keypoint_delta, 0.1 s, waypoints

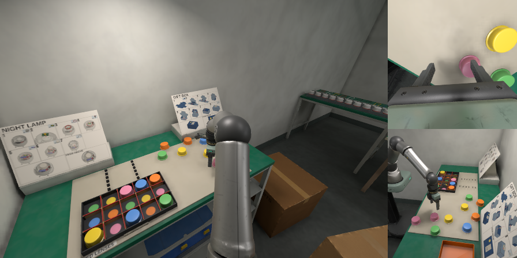R 100 624 688, 0 100 0, 24 1 97, 80. Base. Camera 708, 0 52 86, 100 0 0

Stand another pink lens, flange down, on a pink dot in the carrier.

R544510536500502502501500501 B500500500
